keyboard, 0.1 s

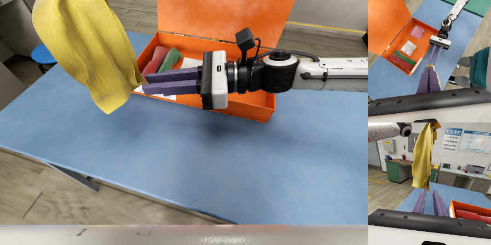R -75 265 292, -97 20 11, 11 0 99, 23. L -134 66 278, 39 91 17, 40 0 -92, 3. Base. Head 0 55. Camera 462, 0 82 57, 100 0 0

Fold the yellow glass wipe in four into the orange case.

R> a5 f1 L> x2
